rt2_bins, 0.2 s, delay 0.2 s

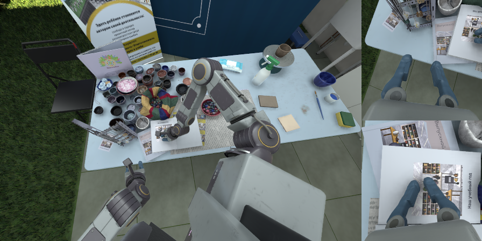R 357 -143 38, 48 33 -81, 78 -59 23, 8. L 371 49 161, 61 -27 -74, -69 -64 -34, 34. Base. Camera 188 -49 738, 18 -31 -93, -87 -50 0

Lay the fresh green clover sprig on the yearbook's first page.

0 125 130 137 128 128 128 85 128 128 128 128 128 128 134 128 128 128
